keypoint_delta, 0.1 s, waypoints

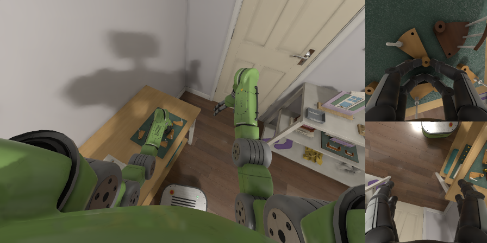R 265 593 428, 0 100 0, -99 0 17, 126, tips 18 -74 147, 18 74 147, -18 74 147, -18 -74 147. L -127 844 462, -1 98 18, 70 -12 71, 12, tips 18 13 146, 18 -15 146, -18 -8 146, -18 2 145. Base. Camera 870, 0 85 53, 100 0 0

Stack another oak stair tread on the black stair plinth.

R499501499500499501500499501 L500502500491501493507498510t500482492i500526488m500526485r500475485 B500500500
